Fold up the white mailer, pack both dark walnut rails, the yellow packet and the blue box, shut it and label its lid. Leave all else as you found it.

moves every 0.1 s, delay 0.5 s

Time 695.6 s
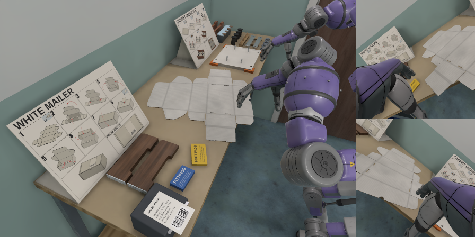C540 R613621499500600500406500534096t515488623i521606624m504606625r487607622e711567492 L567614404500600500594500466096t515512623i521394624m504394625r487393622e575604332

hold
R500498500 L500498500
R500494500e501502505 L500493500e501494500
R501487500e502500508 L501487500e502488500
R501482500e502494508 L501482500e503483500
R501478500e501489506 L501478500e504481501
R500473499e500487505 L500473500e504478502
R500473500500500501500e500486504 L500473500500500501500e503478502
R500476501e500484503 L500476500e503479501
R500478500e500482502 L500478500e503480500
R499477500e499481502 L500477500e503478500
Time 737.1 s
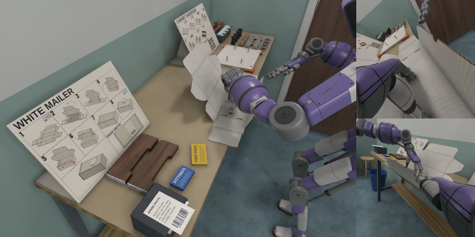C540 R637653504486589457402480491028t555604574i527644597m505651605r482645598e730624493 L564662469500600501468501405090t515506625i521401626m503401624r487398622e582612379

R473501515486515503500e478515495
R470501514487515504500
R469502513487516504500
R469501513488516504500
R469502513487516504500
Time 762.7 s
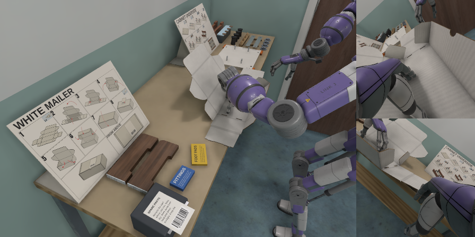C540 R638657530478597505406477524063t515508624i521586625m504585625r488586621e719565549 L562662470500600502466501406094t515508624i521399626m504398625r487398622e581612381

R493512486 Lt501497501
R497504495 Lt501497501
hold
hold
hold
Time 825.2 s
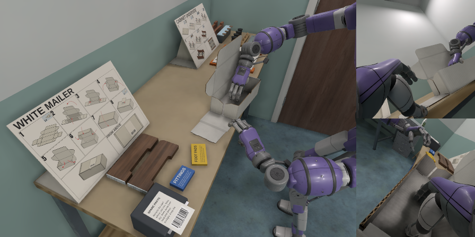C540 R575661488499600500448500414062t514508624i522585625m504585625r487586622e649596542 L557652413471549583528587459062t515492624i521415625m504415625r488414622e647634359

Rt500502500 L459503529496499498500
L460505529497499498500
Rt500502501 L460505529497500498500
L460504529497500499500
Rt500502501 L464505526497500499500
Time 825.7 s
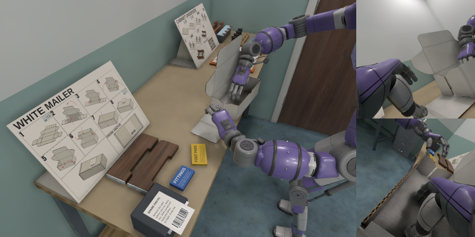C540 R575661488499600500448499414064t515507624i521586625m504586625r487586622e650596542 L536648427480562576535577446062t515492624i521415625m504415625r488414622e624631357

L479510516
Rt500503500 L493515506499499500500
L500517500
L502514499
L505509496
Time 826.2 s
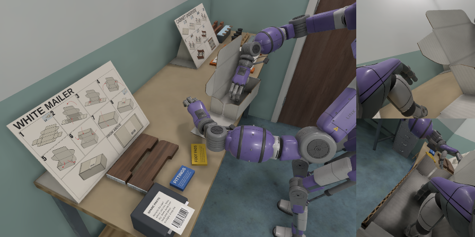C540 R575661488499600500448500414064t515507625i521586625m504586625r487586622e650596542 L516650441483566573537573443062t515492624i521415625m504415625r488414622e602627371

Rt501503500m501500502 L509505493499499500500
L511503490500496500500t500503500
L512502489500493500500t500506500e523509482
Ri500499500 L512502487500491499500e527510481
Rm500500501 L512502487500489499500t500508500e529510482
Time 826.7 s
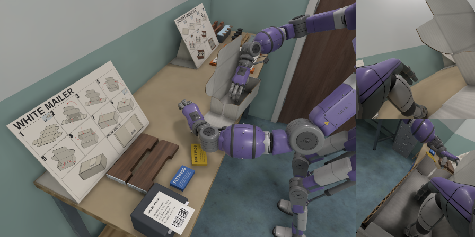C540 R575661488499600500448500414064t515507625i521586625m504586625r487586622e650596542 L513656443482567572538572442062t515491624i521415625m504415625r488414622e597626378

Ri501500500 L512502487500488500500t500509500
Rt501503500i500501500m498499501 L512502487500488500500t500510500
L513502487500489500500t501511500
L513503487500489499500
L513503487500488499500t501512500
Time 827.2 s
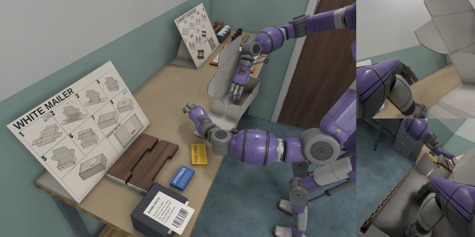C540 R576661488499600500449500414063t515508625i521585625m506586625r487586622e650596542 L518657438475567569544572446058t515487624i521415625m504415625r488414622e606630372

Rt502503499m497499501 L512503489500489499500t500513499
L508503494t500514499
Rt503503500m497499502 L504503497t500514499
Lt500515499
Rt502500501m497500502 Lt500515499
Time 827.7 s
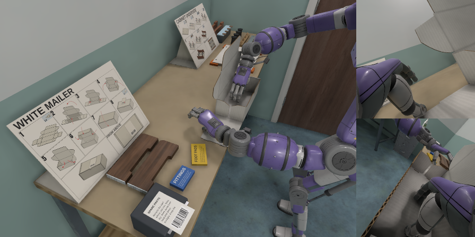C540 R576661487499600500450500414063t514508624i521586625m506586625r487586622e650596542 L523656432462567564552572455058t515488624i521415625m504415625r488414622e620633365

L500501501499502500500t500516499
Rt501499500 L496493503500509499500
L498487500501516498500t500515498
Rm498501501 L513487489503519498500
Rt500499500m499502501 L530492478503519498500t500502499
Rt500499501 L539495473504519498500t500491501e511491477
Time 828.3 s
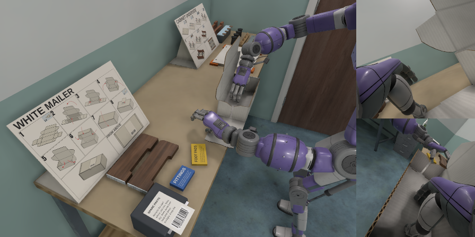C540 R576661487499600500450499414060t516510624i521586625m504585625r487586622e650596542 L526656429457567560557572461060t515489625i521415625m504415625r488414622e626634363

Rt500498501m499503502 L539496474505516499500t500489501e515492479
Ri500499500 L541498473506510502500t500491501
L543500472506504505500
Rt499497500 L544500473506501506500
Rm499504502 L543505475506500506500
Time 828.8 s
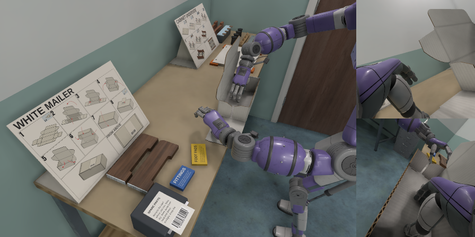C540 R576661487499600500450499414061t516509624i521586625m503584625r487586622e650596542 L530652427471566569549572451075t515504623i521415625m504415625r488414622e623631358

Rm499504501 L538521484506496508500
Rt499496499 L532536493506491509500e538511525
Rm499505501 L530544498506489509500
Rt498495499 L528545498505489509500
Rt499497500 L529547498505488510500
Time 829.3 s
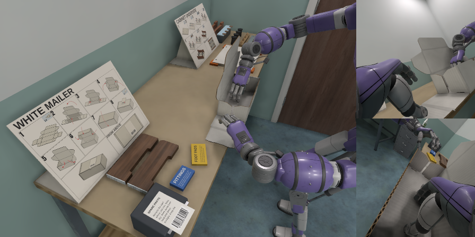C540 R576661487500600500449500414060t516510625i521585625m503584625r487586622e649596542 L553650412481558579536579450063t515493624i521415625m504415625r488414622e638629351

Rm500505502 L525544500504487509500
L513532503503487507500
Rt499500500 L501521506501487505500
L495516508500486504500
L495514507500487503500
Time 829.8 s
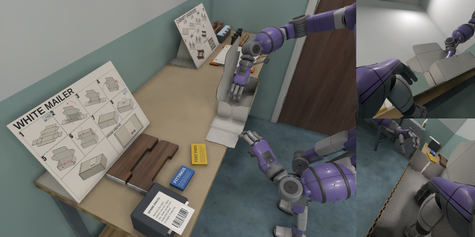C540 R576661488499600500449500414064t515507624i521586625m504585625r487586622e650596542 L570666407462546581529589463063t515492624i521415625m504415625r488414622e656634363

Rt499501500i500498500 L497508504
hold
L499501500500500500500
Rm499505502
Rt499502500
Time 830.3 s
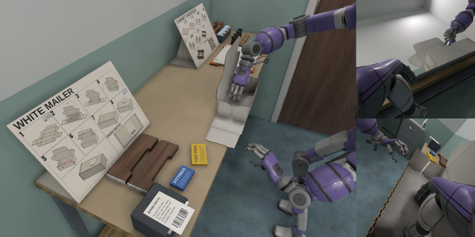C540 R576661488499600500449500414065t515506624i521586625m504585625r487586622e650596542 L575680408439535571524594474063t515492624i521415625m504415625r488414622e659638378

hold
Rt499502501i500498501
Rt499503501 L499500500
L498500500
hold
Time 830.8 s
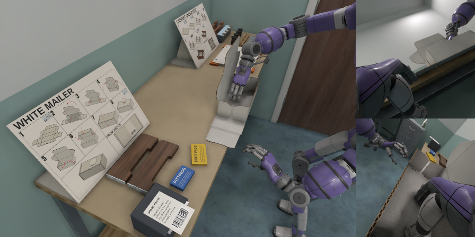C540 R576661488499600500449500414064t515507625i521586626m504585625r487586622e650596542 L574682409434534567524594476063t515492624i521415625m504415625r488414622e659639381

Rt499503500i500498500m499505502 L499500500
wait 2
Rt499503499 L494500503
Ri500498499 L487500506
Rt499503499 L482500508500499500500
L481500508
Rt500501500i500501500m499506501 L482499508e489502500
Ri500502500 L482499508
L486492505499501500500
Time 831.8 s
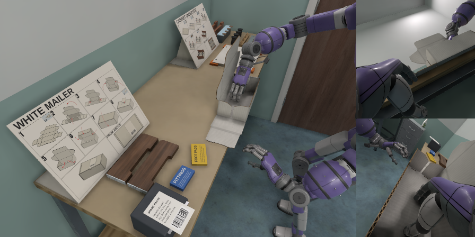C540 R576661488499600500449500414063t515507625i521586626m504586626r487586622e650596542 L574682409434534567524594476063t515492624i521415625m504415625r488414622e658639381

Rt501499500 L491482502499503500500
L495474500500506499500
Rt501498501m498505502 L496472500500508499500
Ri500501501 L494472502499512499500m500499500
L493472504498516499500
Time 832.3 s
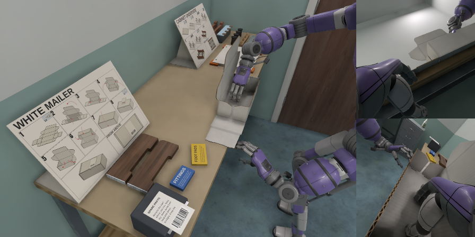C540 R576661488499600500449499414060t514510624i521584625m504586625r487586622e650596542 L564682413433534566524594476063t515492624i521415625m504415625r488414622e652640382

Rt501497500 L492472504498519499500
Rt502497500 L493474504498520499500
Ri500501500 L493476504497520498500m499498500e472492471
Rt502497500 L495478504496519498500
L495479506496520499500m500500501
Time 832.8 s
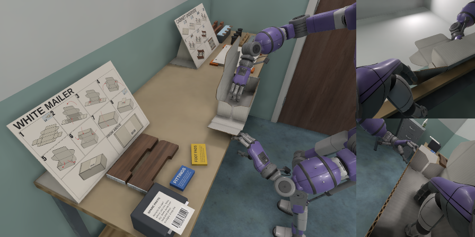C540 R576661488499600500449500414060t514510624i521585625m504586625r487586622e650596542 L562671414440535572523594473062t515492624i521415625m504415625r488414622e654639377

L495481508496520499500m500501500
Rt501498500m499506502 L492482512496520499500i500498500
Ri500501499 L490483515497520500500
L490485518498519500500
Rt500498500 L490486519498519500500
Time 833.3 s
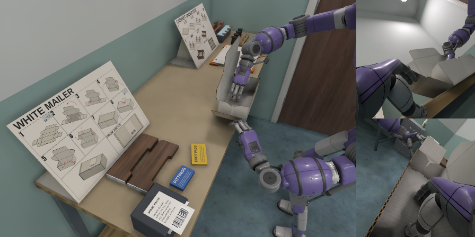C540 R576661488499600500449500414061t515509625i521585626m504585625r487586622e650596542 L559657417470541586513591461063t515492624i521416625m504414625r488414622e641636363

L492489520497520500500
Ri500499501 L494491521497520500500i500497500
Rt500499500 L496492523498519500500
L497493523498519500500
L500495527497514501500
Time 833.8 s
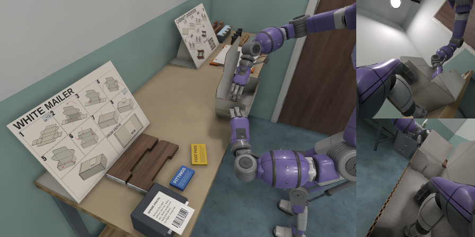C540 R576661488499600500449500414063t516508625i521586625m504585625r487586622e650596542 L557649422499546589500589454062t515492624i521415625m504415625r488414622e622632360

L504497532497506501500
Rm499507501 L507499535496501502500e502504509
Rt499499499 L506500533495499503500e503504506
Ri500499499 L504501526492498505500i499500500e503502500
L502502517487497508500i500501500m500498501
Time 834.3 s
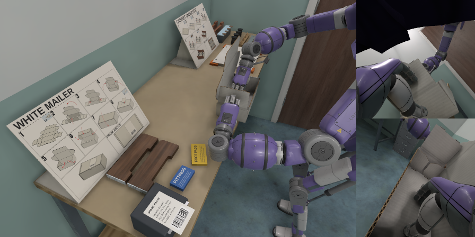C540 R576661488499600500449500414063t516507625i521586626m504585625r487586622e650596542 L556643433532549581482587454063t515492624i521414625m504415625r488414622e601626370

Rt500501500 L499502509485496510500i500502500
Rt500501501 L499503508485495511500
L499503508485495512500
L499502508485495513500
Ri500500501 L499503507486496513500
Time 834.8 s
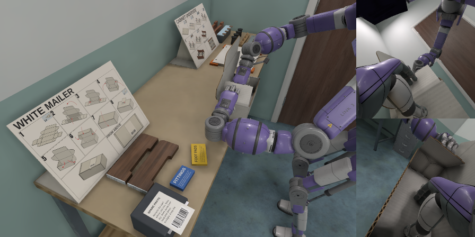C540 R576661488499600500449499414064t515507624i521586625m504586625r487586622e650596542 L559642449533557575476582448063t515492624i521413625m504416625r488414622e600627375

Rm499506502 L499504507486496513500
Rt500501500 L499506507486496514500
L499507507486496515500
L499511506488497515500
L499515506490497515500
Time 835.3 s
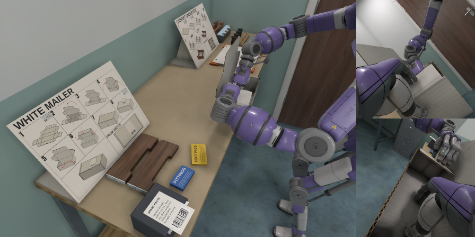C540 R576661488500600500449500414063t515508624i521585625m504586625r487586622e650596542 L558644452514580558466559427063t515492624i521414625m504414625r488414622e600625368

Rt499501500i500501500m499505502 L499514504493498511500
L499507502497499505500
hold
hold
L498502500t500496500m500504500r500504500
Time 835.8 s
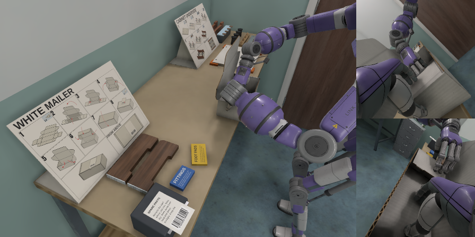C540 R576661488499600500449500414063t515508624i521585626m504586625r487586622e650596542 L557647455491592539461533414063t515492624i521414625m504414626r488414622e599623365

L498503499500500501500t500490500m500510500r500509500
L497504498500499502500t500488500m500512500r500512500
Rm500504502 L497506498500499503500t499500500m500505500r500508500
L498507498500499503500t500497500i500503500m500500499r500499500
L498508498501499503500t500496500i500504500r500497500
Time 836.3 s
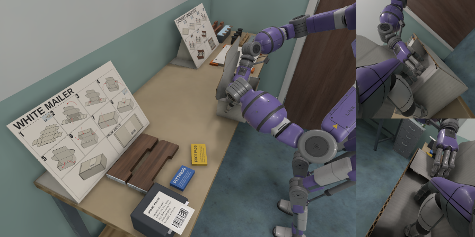C540 R576661488499600500449500414063t515508624i521585626m504586625r487586622e650596542 L557651456479592532459521411063t515492624i521414625m504414626r488414622e600623365

L498508497501499504500
Rt499502500 L497509497500500504500t501494499i500506500m500503500r500502500
Rm499504502 L497508497500500504500t501495499i500506500m500504500r500503500
L497508497500499504500t500495499i500506500m500505500r500504500
L498508497501499504500t500496500i500505500m500504500r500504500
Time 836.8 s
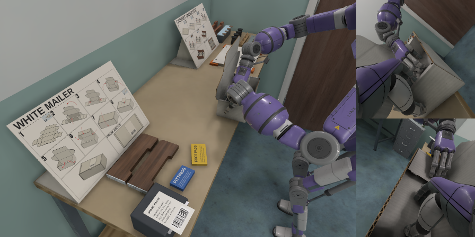C540 R576661488499600500449500414063t515508624i521585626m504586625r487586622e650596542 L556653455474591532460520411053t515486625i521416625m504421625r488423622e601624364

L498507498501499504500t500497500i500505500m500504500
Ri500502499 L498505498t500496500i500505500m500504500r500503500
L498503499t500495499i500506499m500504499r500503500
Ri500501500 Lt500493499i500506499m500505499r500504500
Ri500499501 Lt500493498i500506499m501505499
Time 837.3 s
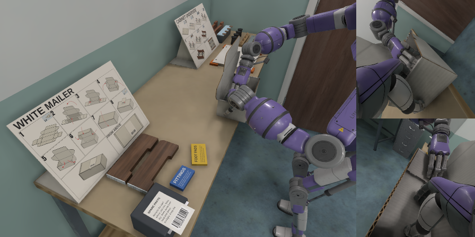C540 R576661488499600500449499414063t515508624i521585626m504586625r487586622e650596542 L555656453468589532459518410042t516479624i521420625m504423625r488425622e604624362

R499501500500500500500 Lt500492499i500506500r500503500
Rm499504502 Lt501492499m500504500
R499501500t500501500 Lt501492499i500504500m500504500r500502500
Rt500499500m500502500 Lt501491498i500505499m500505500r500503500
Rm500501500 Lt501490498i500505499r500504500
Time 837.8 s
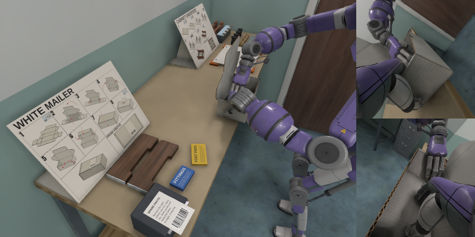C540 R576661488499600500449500414064t515508624i521587625m504586625r487586622e650596542 L554658452465588533459517410030t515473623i521427625m504429625r488431622e606625361

Rt501499500
R501505500501500498500 Lt501483495i500508498m500506498r500504499
R502509500m500500499 L501501501t502482494
R503510501502500498500 Lt502479493i500509498m500507498r500504499
R503510501m500499500 L500501501t502479493i499509498
R503510501501500498500 L499500500499500500500t502478492m500507498
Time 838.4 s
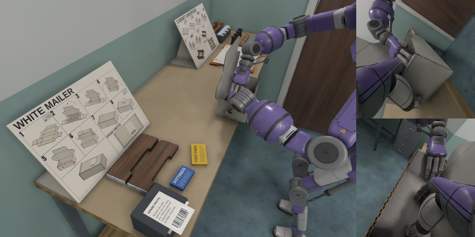C540 R575661488499600500449499414063t514509624i521586626m504588626r487586622e650596542 L554658452465588533459517410024t516471624i521432625m504433625r488434622e606625361

L498500499t502477492i499509498r500504499
L498499498499500500500t503475491i500511497m500508498
Ri500499500m501498501 L497499498499500500500t503474490i500512496m500509497r501505498
L497498497498500501500t503474490i500514496m500510497
Rm501497501 L497498497t502473489i499515495m501511496
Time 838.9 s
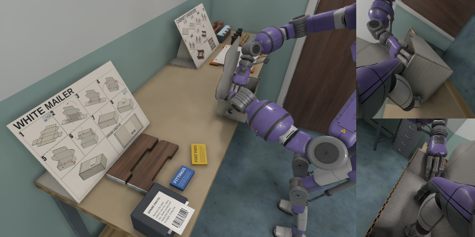C540 R575661488499600500449500414063t515508624i521586626m503587625r487586622e650596542 L554658452465588533459517410021t515470624i521434625m504434625r487435622e606625361

L497497497
Rm501497501 L497497498t502473488i499515495m501511496
Rm501496501
L500497501t501477489i500510497m500508497r500503499
Lt501476489i500511497m500509497
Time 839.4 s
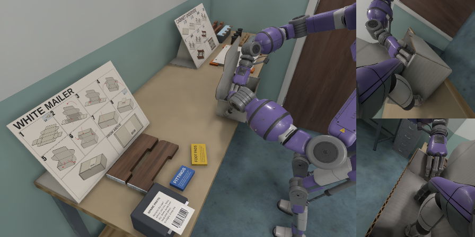C540 R575661488499600500449500414063t515508624i521586625m504587625r487586622e650596542 L554657451464588531458515410018t516467623i521434625m504435625r488436622e605624361

hold
Lt502474488i500512496m500510497r500503499
Ri500501500 Lt502473487i500513495m500511496
Lt501474487
L500501501500499503500t500479491i499509497m500509496
Rt500502501 L501505501500499507500t500483493i499506498m500508497r500502500
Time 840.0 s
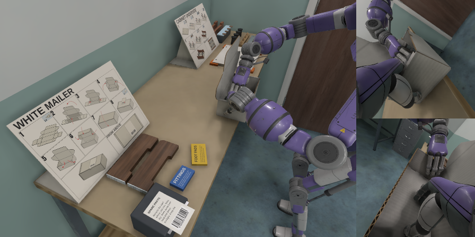C540 R575661488499600500449499414063t515507624i521585625m504586625r487586622e650596542 L553657450464588530459514410004t517461622i521442624m504441624r488438621e604624360

L501508501500499507500t499486495i499504499m501507497
Rm501496501 L500510501t499488495i500503499m501506497r500501500
Rt500502500i500501500 L500512501t499489496i500502499r500502499
L500514500t500490497m500505498
L500512500t501491498i500502500
Li500501500r500501500
Lt503491497
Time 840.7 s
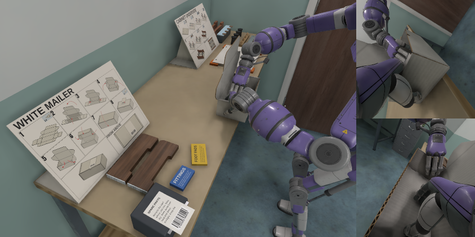C540 R575661488499600500448500414063t515507625i521585625m504586625r487586622e650596542 L553657451458586530458512410005t516461623i521442624m503441625r488439621e606624359

Lm500504499
Rt500503499 Lt504490497
hold
R503509502t500501500i500503500m501498501r500502500
R502496503t500496500i500507500m501502501r500505500 L499505500499501497500t506480492i500506498m501507497r500502499
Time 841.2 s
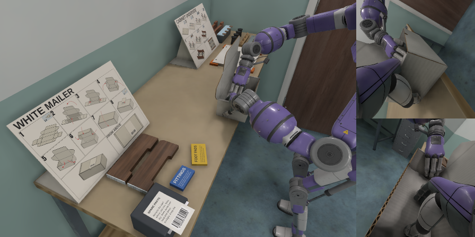C540 R575661488499600500448500414063t515507625i521586625m504586625r487586622e650596542 L553659451457585530459511410006t513462623i521442624m504442625r488439621e607625359

R501478504t500495500i500508499m501503501 L499500500499501493500t507470485i499512495m501510495r501504499
R498460504t500495500i500503500m501504500 L499498500500501493500
R497451503i500499500m500503499 Li499512495m500511494
R501453504m499502499 Li500513495r500503499
R504457507500500500500 L501501499500500499500t505473487m500511495
R513463513500502501500 Lt505475488
R523470520499503503500 Lt505473486i499515494
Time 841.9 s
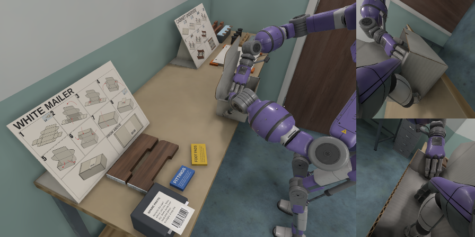C540 R576660488500600501449501414067t515507624i521590625m505587626r487589622e650595543 L553659451459586530459512410005t514462623i521442624m504442625r488440621e606625360

R531475525499504504500e543483520
R532476526499503505500
R533480527500503505500
R533487527500503504500
R535495529500503505500
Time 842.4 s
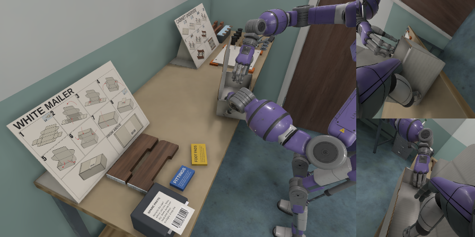C540 R577635492500600501448501415073t515503624i521591625m504591625r487591622e653585548 L553658451464588530459514410004t516460622i521441625m503442625r488442620e605624360

R536502530500503505500
R537505530501502506500
R536506530501502506500
R526504523
R511502510500501501500
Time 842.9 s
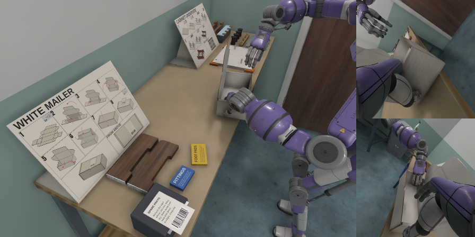C540 R593624505491600501443495418073t515503624i521591625m504591625r487591622e677577556 L553658451464588530459514410003t516460622i521441625m503442625r488442620e605624360

R501501502
hold
hold
hold
hold
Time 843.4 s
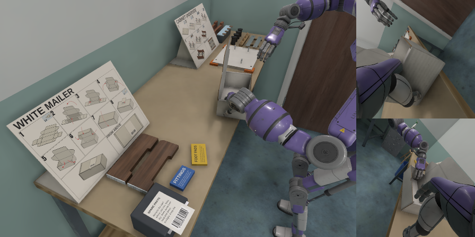C540 R610625520481598502440490420073t515503624i521591625m504591625r487591622e703569555 L553658451464588530459514410003t516460622i521441625m503442625r488442620e605624360

R501500499 L501500500
hold
hold
Lt505473487i499516494m501512495
hold
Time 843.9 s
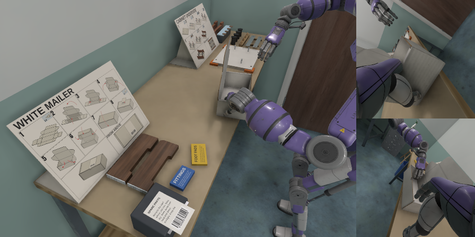C540 R611625520481598503440490421073t515503624i521591625m504591625r487591622e703569555 L553659451464588530459514410003t516460622i521441625m503442625r488442620e605624360

hold
R499499499499500501500
R496497495497500502500
R493493490494500504500
R489489486491500507500
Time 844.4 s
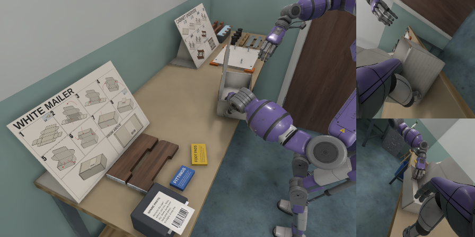C540 R611625520481598503440490421073t515503624i521591625m504591625r487591622e703569555 L553659451464588530459514410003t516460622i521441625m503442625r488442620e605624360

R487485483488500509500
R484481481486501510500
R481477481484503511500
R477472483482506513500 Lm502512493
R475470487481509513500e498509500
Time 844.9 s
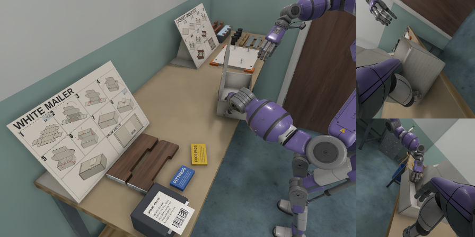C540 R609623517477597497441483421073t515503624i521591625m504591625r487591622e703569555 L553659451464588530459514410003t516460623i522441625m503442625r488442620e605624360

R474468493480512513500e499512499
R474469500479515512500
R473471509480518511500
R474477518481522507500
R477484526481524503500
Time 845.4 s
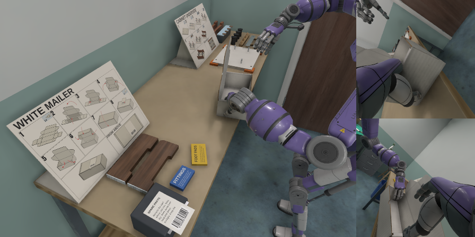C540 R599611507458587474443452433073t515503624i521591625m504591625r487591622e702571555 L553659451464588530459514410003t516460623i522441625m504442625r488442620e605624360

R481493532482525499500
R486502536484525495500e503514496
R491510539485525491500e505513496
R497520538486523486500e506514495
R503526535486520484500e506512495
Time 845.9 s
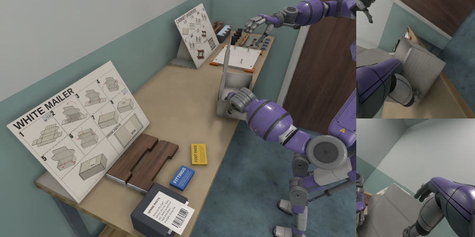C540 R584596511434566464439425474073t515503624i521591625m504591625r487591622e701577554 L553658451464588530459514410003t516460623i522441625m505442625r488442620e605624360

R509528528487516483500e507510495
R513528521488512482500e507509496
R517527514488509481500e507507496
R519526508488505482500e507506496
R520523502489502483500e507505496
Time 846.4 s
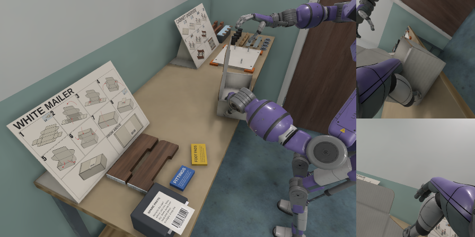C540 R580600530431568475427435522073t515503624i521591625m504591625r487591622e703583553 L553658451464588530459514410003t516460623i522441625m505442625r488442620e605624360

R520520498489500484500e506505496
R520516495490499486500e506505496
R518512493491498488500e506503497
R516509492491497491500e505502498
R514506493493496493500e504501498
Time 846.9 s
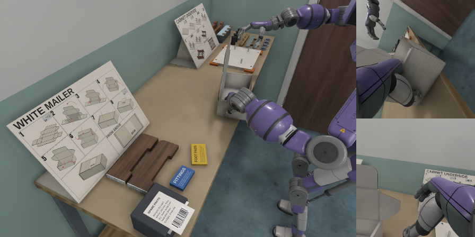C540 R588615538450581469417467546073t515503624i521591625m504591625r487591622e707587550 L553658451464588530459514410003t516460623i522441625m505442625r488442620e605624360

R511505494494497494500e503501499
R507502495496497496500e501500499
R504501497e501499500
Re501500500
hold
